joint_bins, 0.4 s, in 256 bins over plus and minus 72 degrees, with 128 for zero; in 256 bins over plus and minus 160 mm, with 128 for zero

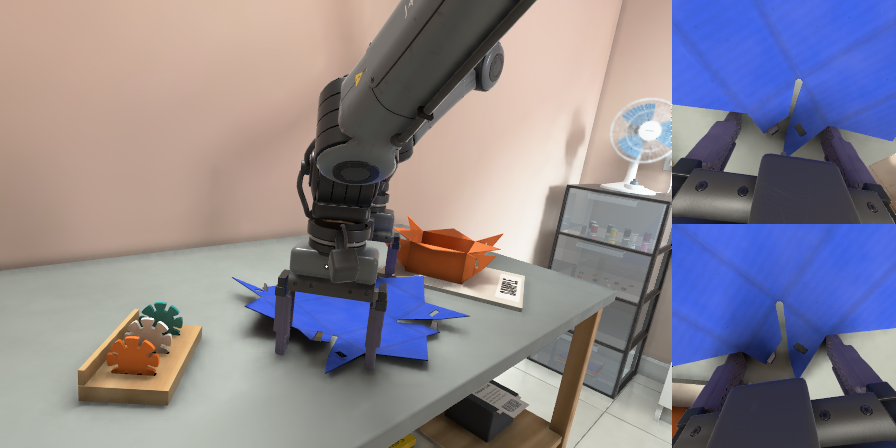R joints -5 23 -59 84 -15 -61 -22, 175 -96 13, 0 -1 -100, 99 11 0, 94. L joints -11 32 -51 89 -18 -56 -11, 163 173 14, -1 1 -100, -99 -11 1, 94. Torso joints 661. Base. Camera 69 624 270, 21 -95 -23, -97 -24 11

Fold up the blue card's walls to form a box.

128 128 128 128 128 128 128 255 123 129 135 137 125 123 135 254 128 128 128 128
